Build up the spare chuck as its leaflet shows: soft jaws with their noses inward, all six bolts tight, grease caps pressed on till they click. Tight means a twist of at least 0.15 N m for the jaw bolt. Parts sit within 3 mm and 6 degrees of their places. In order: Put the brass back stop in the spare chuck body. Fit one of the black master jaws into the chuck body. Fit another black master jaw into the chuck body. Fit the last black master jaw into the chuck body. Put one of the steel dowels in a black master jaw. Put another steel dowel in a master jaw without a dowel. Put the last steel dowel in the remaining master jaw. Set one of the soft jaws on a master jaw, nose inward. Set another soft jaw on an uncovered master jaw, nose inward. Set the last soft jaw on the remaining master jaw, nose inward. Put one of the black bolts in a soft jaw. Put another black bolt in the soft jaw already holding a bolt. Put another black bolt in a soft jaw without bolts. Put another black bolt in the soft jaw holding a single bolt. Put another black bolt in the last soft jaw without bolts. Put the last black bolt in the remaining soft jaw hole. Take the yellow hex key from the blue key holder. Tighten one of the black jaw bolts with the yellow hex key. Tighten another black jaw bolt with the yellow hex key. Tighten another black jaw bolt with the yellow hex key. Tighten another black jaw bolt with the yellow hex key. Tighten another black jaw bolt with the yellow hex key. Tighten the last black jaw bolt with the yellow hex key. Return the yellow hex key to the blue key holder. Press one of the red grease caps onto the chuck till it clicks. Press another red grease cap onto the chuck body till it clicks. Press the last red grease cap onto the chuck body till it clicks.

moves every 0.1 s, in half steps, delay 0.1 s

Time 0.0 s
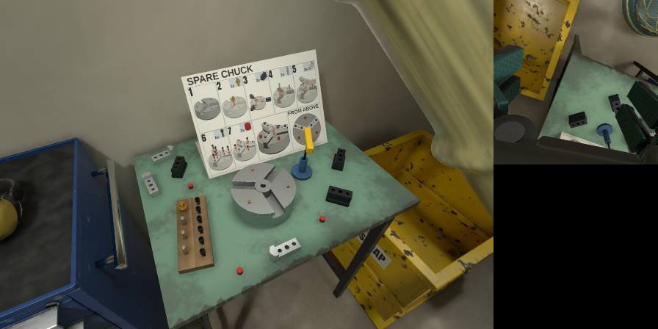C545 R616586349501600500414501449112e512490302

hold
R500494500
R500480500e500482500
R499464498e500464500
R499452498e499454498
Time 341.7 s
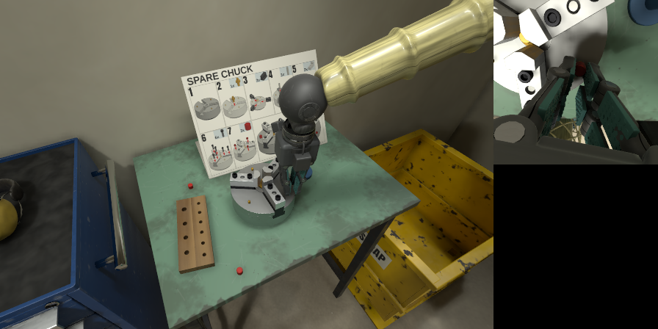C545 R523621349500600499598500517013e633514352

R499518498
R499518498
R499516498
R499512498
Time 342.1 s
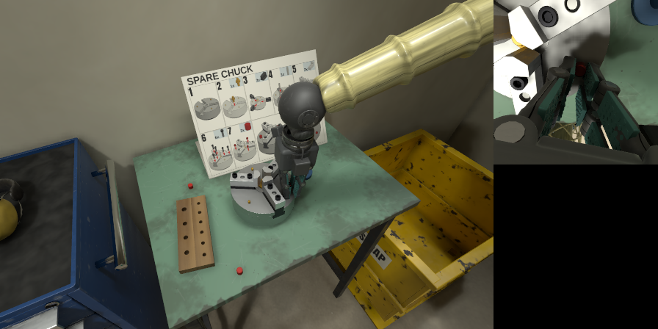C545 R523624349500600499599500517013e631515353

R499510498
R499502498
R499494498
R499492498
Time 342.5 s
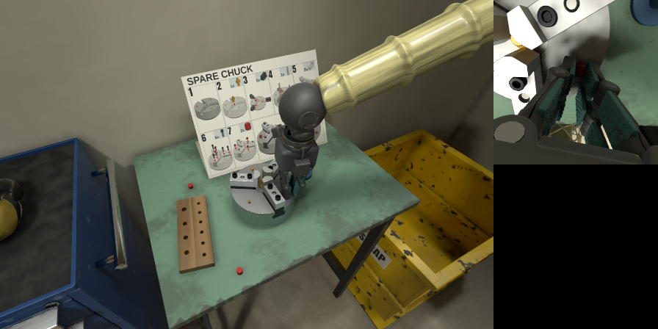C545 R523624349500600500599500517013e631515352

R499492498
hold
hold
R499498498
hold
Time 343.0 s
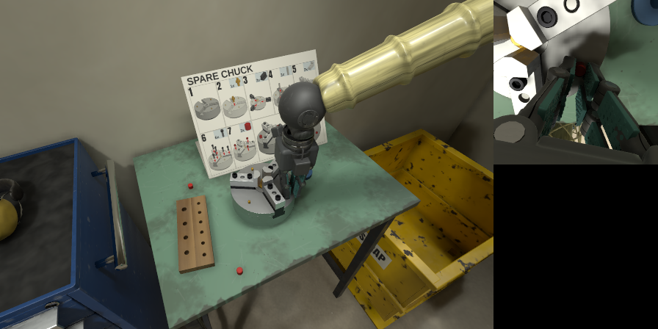C545 R523624350500600499598500517013e631515352

hold
hold
R499500498
hold
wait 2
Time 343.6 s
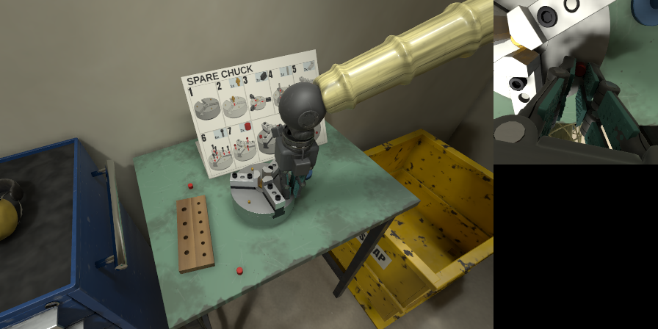C545 R523624350500600499598500517013e631514352

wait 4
R499500498500500500511
hold
hold
hold
R500496500
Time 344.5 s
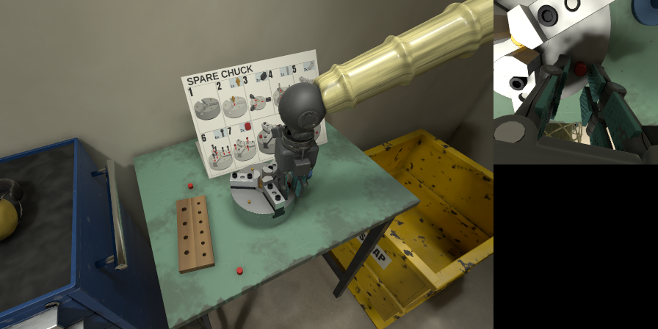C545 R523624349500600499598500517024e631514352

R500474500
R498446496
R489424481e508468485
R476418463500498500508e494462487
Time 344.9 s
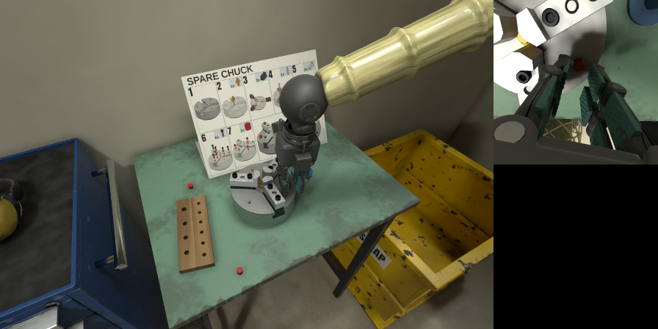C545 R523619349500600499598500517024e633512351

R459444440e462460498
R446480422e432466510
R439510412499498498500e411474517
R439526412e400480518
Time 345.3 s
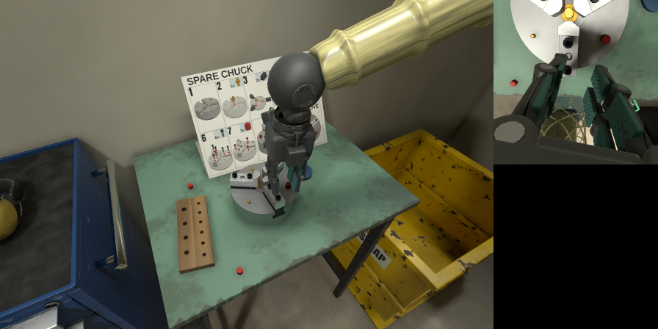C545 R515607337500600500598500518032e626504350

R441530411498498501500e398486517
R441532411e394490514
R442540414498498501500e389498512
R447552419e387508513
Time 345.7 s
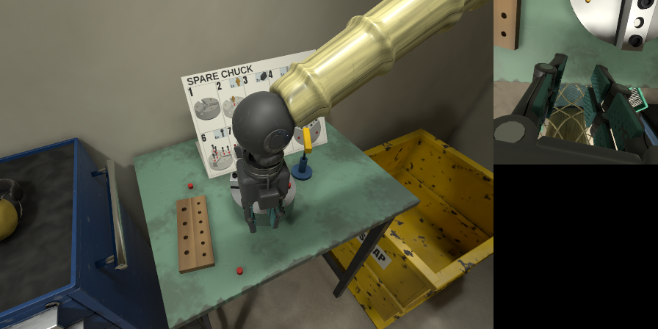C545 R502613319501600500598499519032e603500354

R456570434499498503500e393524512
R466586452e408542516
R482584471e432548516
R492566488e459540512
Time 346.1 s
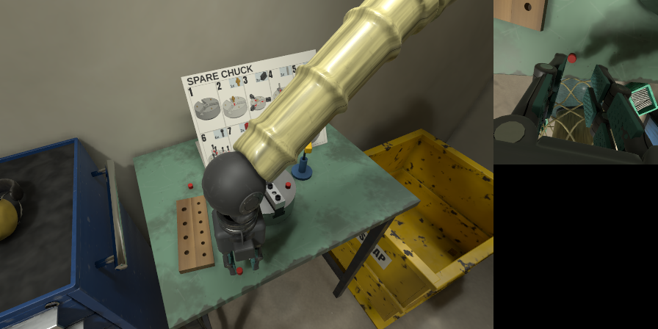C545 R493627304501600500598499521032e580504356

R498538496e484524508
R499512498500498500500e495510503
hold
R500500500500500500500
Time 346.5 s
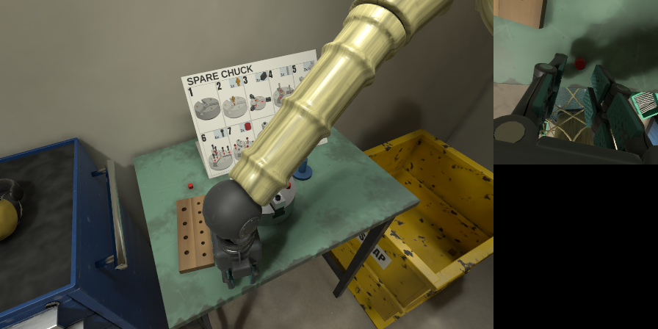C545 R492636303501600500598500521032e574510358

R500502500
R502516499
R502532499
R500530500
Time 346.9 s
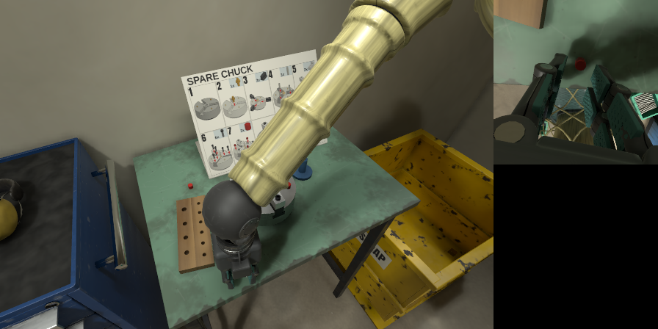C545 R492637303501600500598500521032e573510358

R500516500
hold
hold
R499500498500500500468
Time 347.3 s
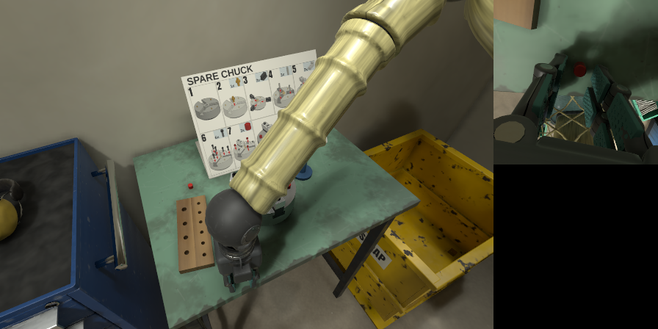C545 R492642303501600500598499521032e572513359

hold
R500500500
hold
hold
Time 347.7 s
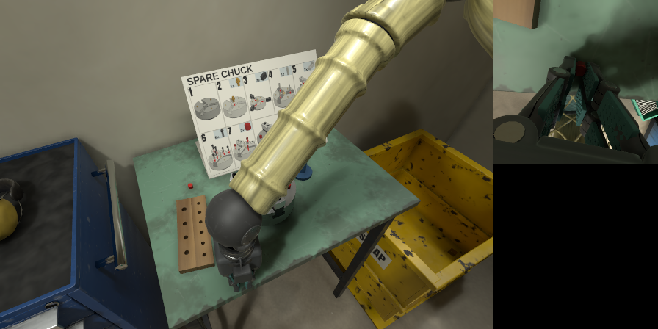C545 R492642303501600500598500521012e571513359

hold
R499476503e518490500
R502450510
R507434534500502500500
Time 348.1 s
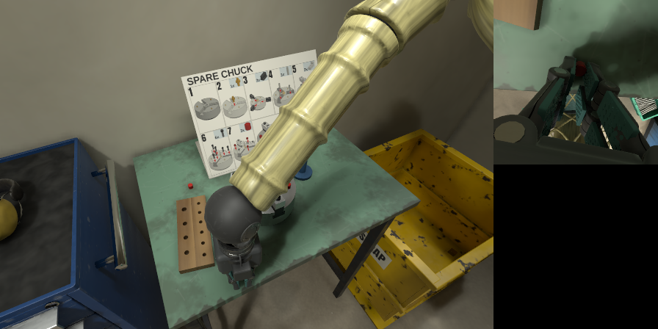C545 R492638303500600499598500521012e573512359

R511428561500504500500e577464490
R512436583500504500500e588480494
R515450594e582490495
R516460601502504499500e573496495
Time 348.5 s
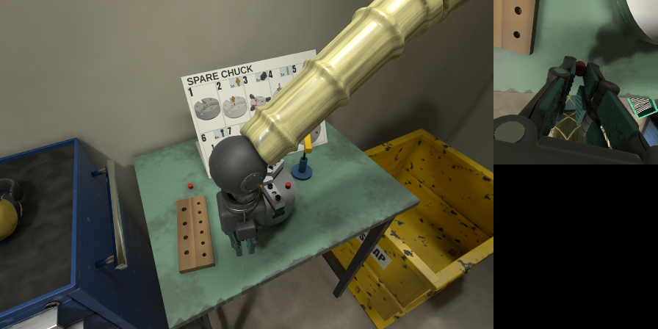C545 R494624317500600499598500519012e588505357

R514468597e562500495
R511490576
R509508551
R502510523
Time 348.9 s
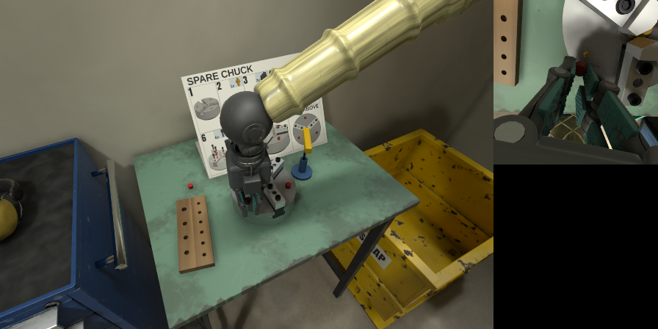C545 R498620336500600499598500517012e602505356

R499504507
R499500498500502500500
hold
hold
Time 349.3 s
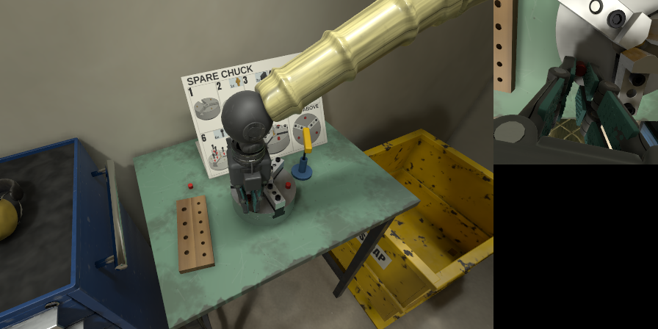C545 R498621338500600500599500517012e602506357

R500506500
R500510500
R500516500
R500518500
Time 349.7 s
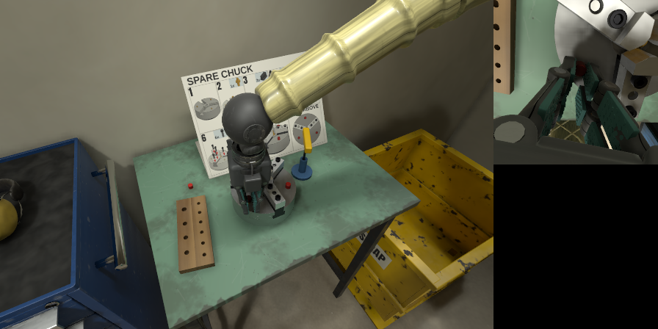C545 R498622338500600499599500517012e602507357

R500518500
R500514500
R500512500
hold
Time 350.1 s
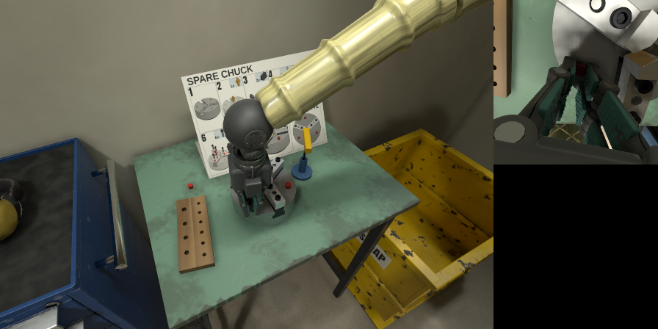C545 R498625338500600500599500517012e601507357

R500502500e501508502
R500494500e504504500
R500492500e502500499
Re502500499
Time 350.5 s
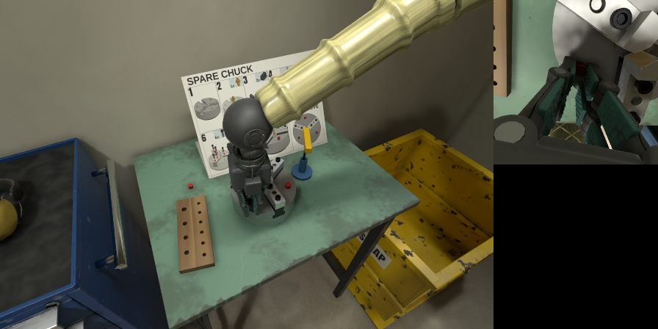C545 R498625338500600499599500517012e601508357

hold
hold
R500500500500500500500
hold
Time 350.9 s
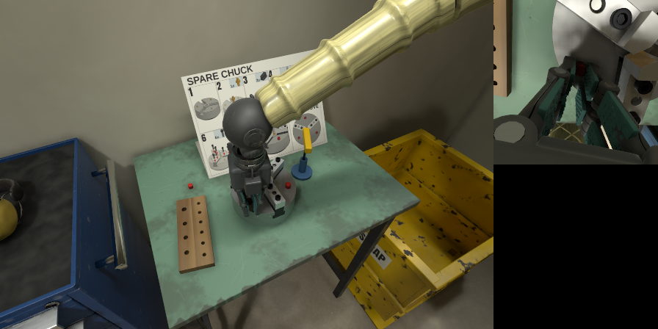C545 R498625338500600499599500517012e602508357

hold
hold
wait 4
R500500500500500500511
hold
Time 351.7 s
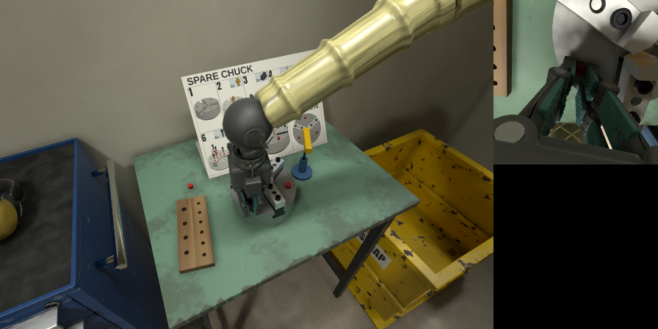C545 R498625338500600499599500517012e602508358

hold
hold
hold
R497484499502502499500
R492462502502506499500
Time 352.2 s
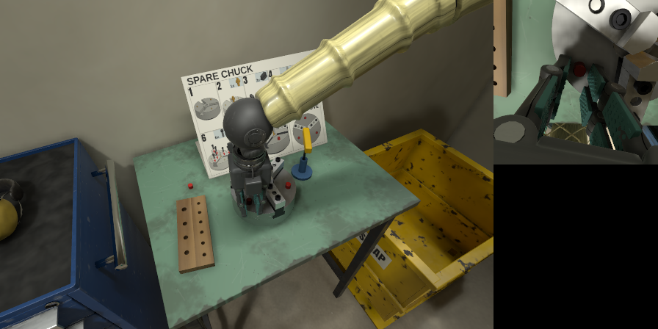C545 R498625338500600499599500517023e602508358

R466460507500520500500
R428480516500540500508e436488501
R404504527500560500500e407498504
R398518532498572501500e397502502
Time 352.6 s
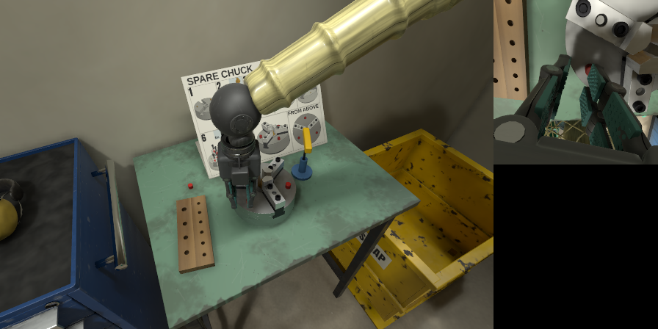C545 R490618340500600500600500501027e595504356

R402522537498580501500e401506500
R410526544501584502500e406510498
R414528558501586502500e413510494
R420528566501586502500e420518495
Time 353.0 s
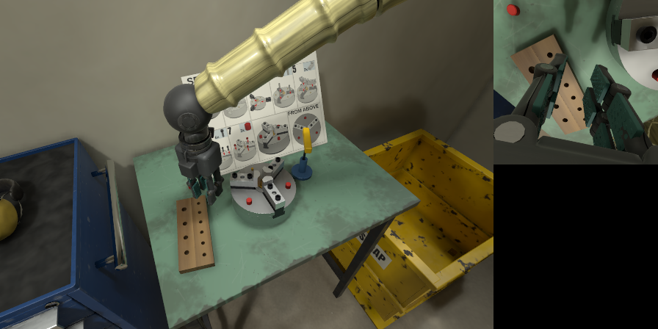C545 R469623348501600499584499445031e574506356

R427528571501580502500e428524496
R435534574501572502500e432530496
R453540564503556501500e446532499
R472544544503536501500
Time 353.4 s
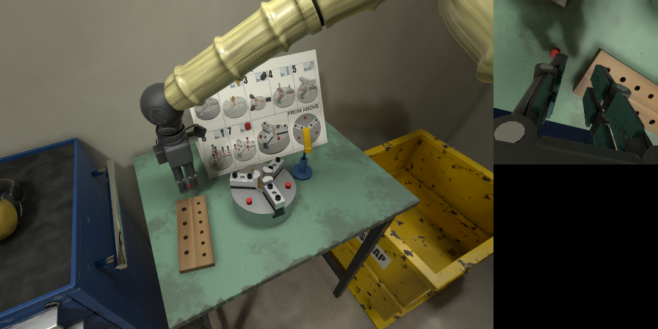C545 R453630363501600499539498408031e557511356

R490532525501520502500
R498514510501508502500
hold
hold
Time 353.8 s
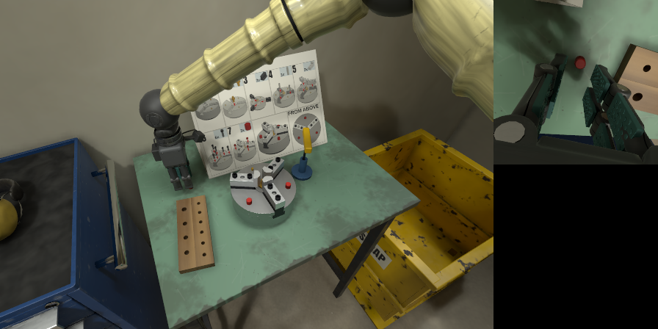C545 R449637369501600499521499402031e551516356

hold
hold
R503500501
R503500501
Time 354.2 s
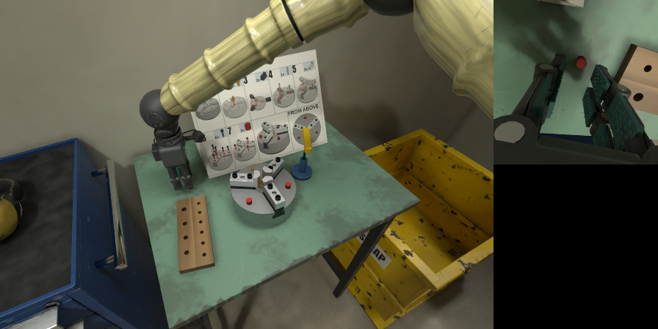C545 R449636369500600499521499402031e551516356

hold
hold
R501516497
R500530496
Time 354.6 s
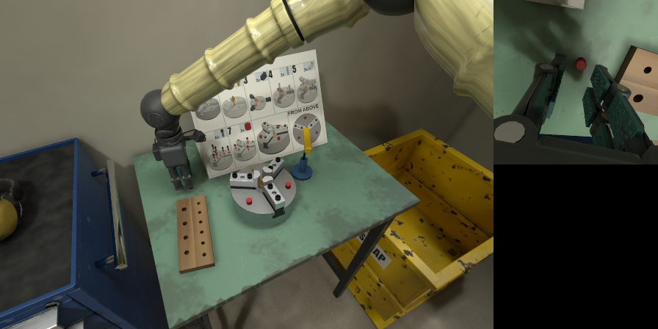C545 R450637369500600499521499402031e552516356

R501528497
R499516498
hold
hold
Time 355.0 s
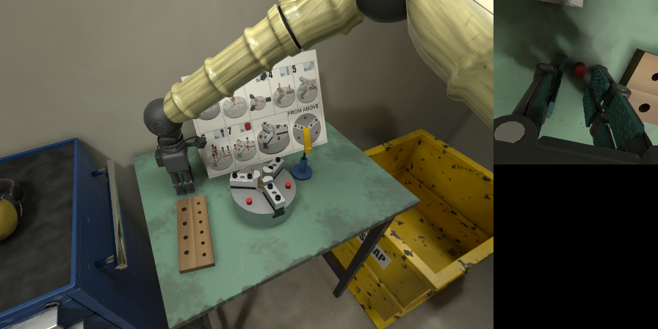C545 R450642369500600499521499402031e550518356

R500500500500500500468
hold
hold
hold
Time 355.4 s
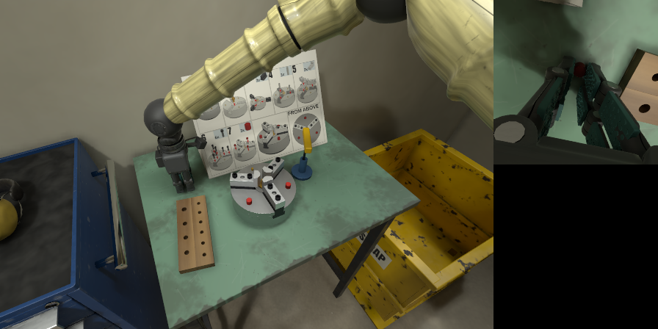C545 R450642369500600499521499402013e550518356

hold
hold
R496478497
R496456497e509478496
R508432494500502500500e526464494
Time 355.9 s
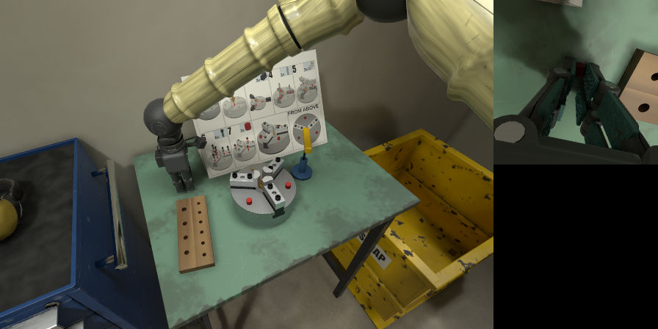C545 R450641369500600499521499402012e550517356

R530422493e546450494
R556428496500502500500e565448496
R574446498500502500500e580456500
R587464501499502498500e587466501
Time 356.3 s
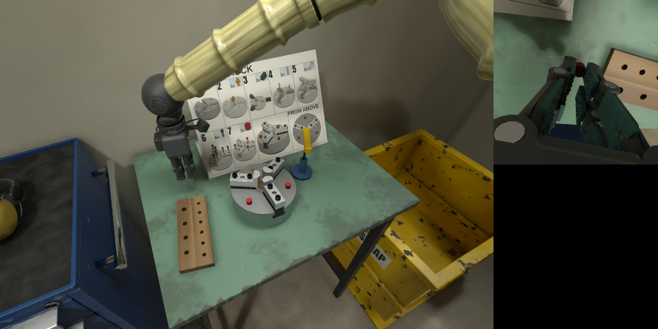C545 R456625368500600500520500402012e560507355

R594472502499502498500e589472501
R597482503499502498500e590478500
R598486503499502498500e591482497
R598492503499502498500e590486495
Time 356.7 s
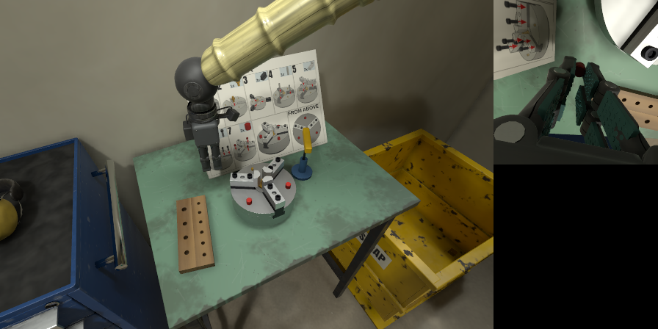C545 R475619368500600500519500402012e579501355

R594500502499502498500e583492494
R567514502e559502499
R540524501499502498500
R516518501
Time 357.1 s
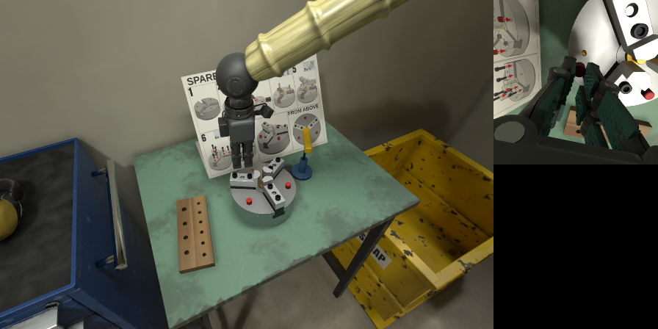C545 R494619369500600500517500402012e597499354

R504506500
hold
hold
R499504498
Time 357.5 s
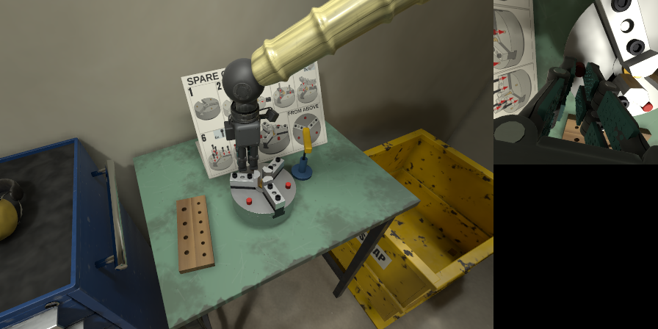C545 R496621369501600500517500401012e598500354

R498510496
R499516498
R499518498
R499518498
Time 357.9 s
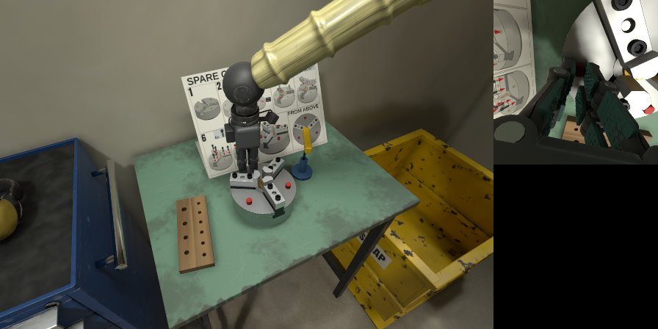C545 R496623369501600500517500401012e597500355

R500516500
hold
hold
R502506499
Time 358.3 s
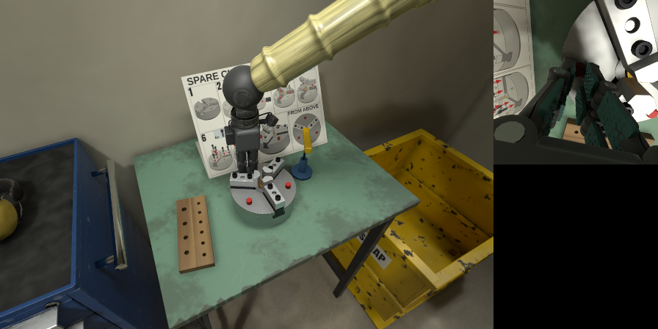C545 R496624369501600500517500401012e596501355

R502498499
R501496497
hold
R499496498500500500500
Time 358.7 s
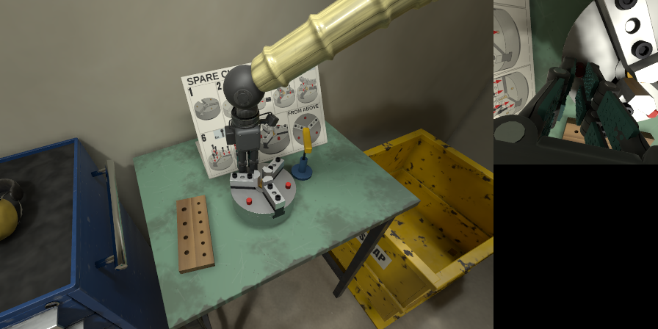C545 R496624369500600500517500401012e596500355

hold
R499496498500500500511
hold
hold
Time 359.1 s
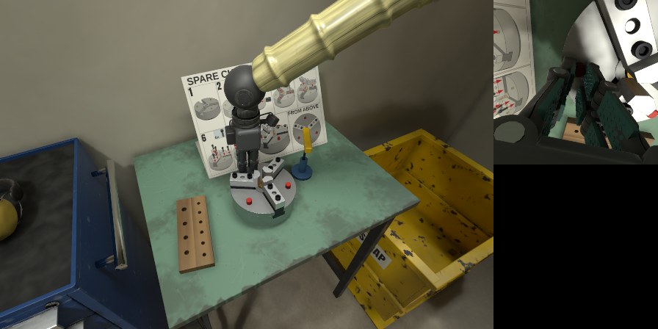C545 R496624369500600500517500401017e597500355

R500498500
R500496500
R500482500e508498498
R499466498e513492494
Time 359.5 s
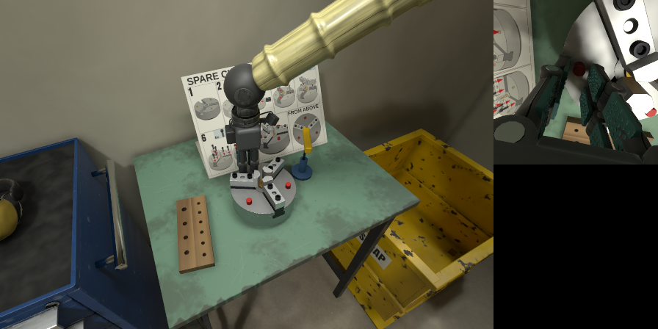C545 R496623369500600500517500401024e597500354

R501452497e517482490
R501442497e518476487
R501426497e520470482
R505412496499500498540e525466477
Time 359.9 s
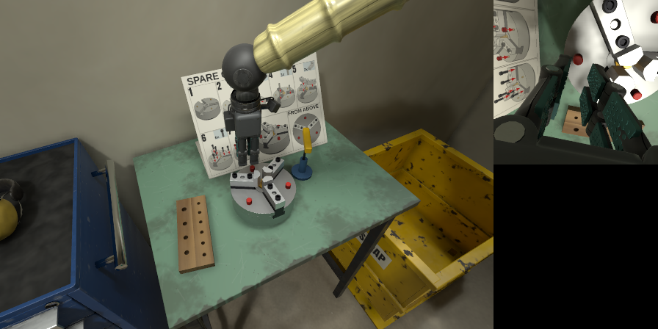C545 R496612368500600500517500401024e600497352

R509408491499500498540e530464475
R513410485500500500540e535464475
R526420475500500500540e545468473
R539434464499500498540e553472471
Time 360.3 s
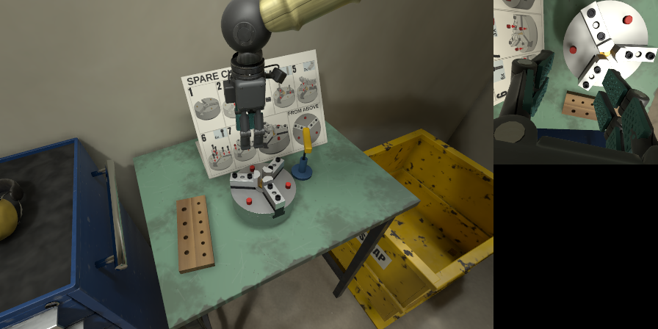C545 R499592366500600500517500401064e607489347

R540458463e547484478
R532480470
R517496483
hold
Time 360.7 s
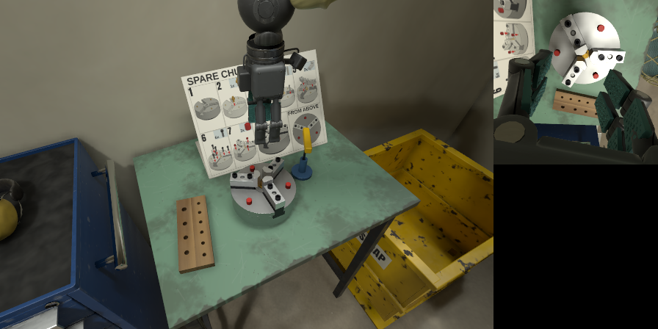C545 R506584359500600500517500401067e618485342

hold
hold
hold
hold
hold
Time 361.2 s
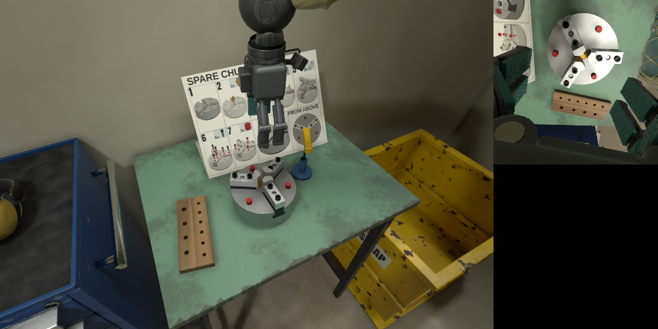C545 R506585359501600500517499401100e618485342

hold
R497500499
hold
hold
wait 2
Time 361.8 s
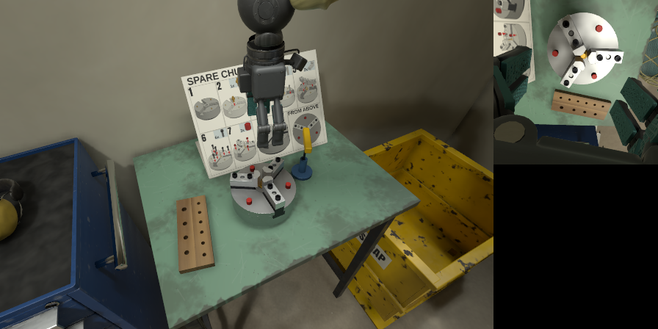C545 R506585359501600500517499401100e618484342

hold
hold
hold
hold
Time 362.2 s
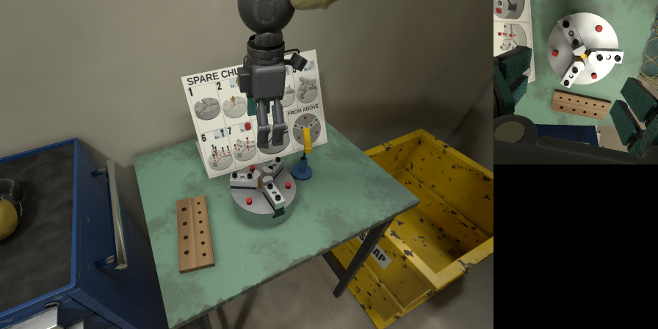C545 R506585359501600500517499401100e618484342

hold
hold
hold
hold
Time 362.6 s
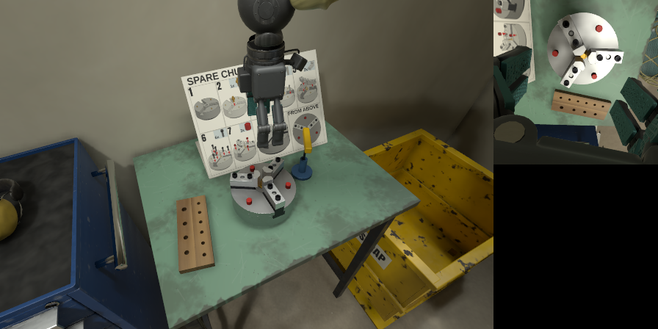C545 R506585359501600500517499401100e618484342

done
